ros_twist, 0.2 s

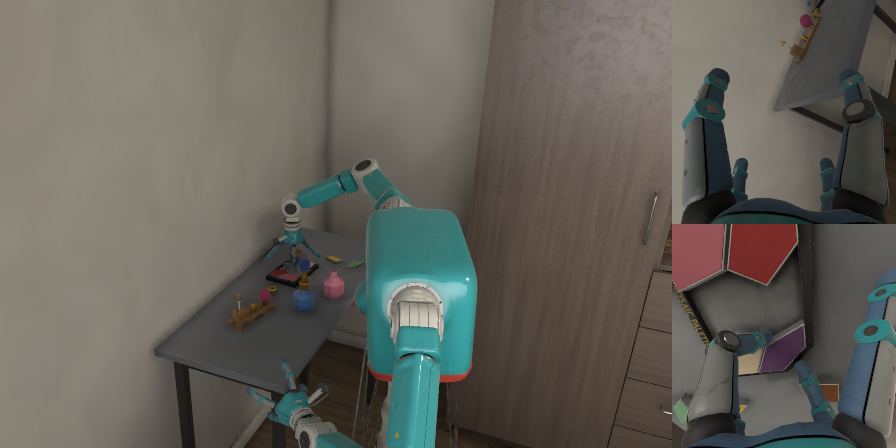R 383 -606 29, -2 -1 -100, 19 -98 1, 37, tips 0 -25 123, 96 0 109, 0 25 124, -93 0 112. L 345 167 74, 53 -84 -7, -82 -50 -28, 126, tips 0 73 123, 73 0 123, 0 -73 123, -73 0 123. Base. Camera 172 1425 1098, 3 -91 -41, -100 -4 2

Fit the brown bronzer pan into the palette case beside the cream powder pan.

right_twist: {linear: {x: 0.000, y: -0.002, z: 0.040}, angular: {x: 0.00, y: 0.00, z: 0.00}}
right_gripper: {position: 0.037}
right_thumb: {thumb_x: 0.000, thumb_y: 0.000, thumb_z: 0.000}
right_index: {index_x: 0.000, index_y: 0.000, index_z: 0.000}
right_middle: {middle_x: 0.000, middle_y: 0.000, middle_z: 0.000}
right_ring: {ring_x: 0.000, ring_y: 0.000, ring_z: 0.000}
left_twist: {linear: {x: 0.000, y: 0.000, z: 0.000}, angular: {x: 0.00, y: 0.00, z: 0.00}}
left_gripper: {position: 0.126}
left_thumb: {thumb_x: 0.000, thumb_y: 0.000, thumb_z: 0.000}
left_index: {index_x: 0.000, index_y: 0.000, index_z: 0.000}
left_middle: {middle_x: 0.000, middle_y: 0.000, middle_z: 0.000}
left_ring: {ring_x: 0.000, ring_y: 0.000, ring_z: 0.000}
cmd_vel: {linear: {x: 0.000, y: 0.000}, angular: {z: 0.00}}
